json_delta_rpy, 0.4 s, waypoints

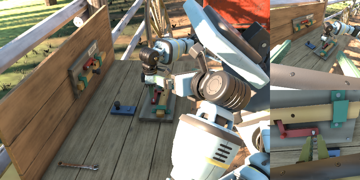R 511 -277 81, 0 0 -100, -15 99 0, 12. L 346 143 438, 57 -77 -29, -82 -56 -12, 110. Base. Camera 281 779 812, 24 -80 -54, -97 -23 -9

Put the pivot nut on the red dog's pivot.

{"right": {"position": {"x": -4.8, "y": -2.5, "z": -9.0}, "rotation": {"roll": 0.0, "pitch": 0.0, "yaw": 4.5}, "grip": 0.00}, "left": {"position": {"x": 0.4, "y": 0.1, "z": -0.3}}, "base": {"forward": 0.1, "left": 0.4, "turn_left": 0.0}}
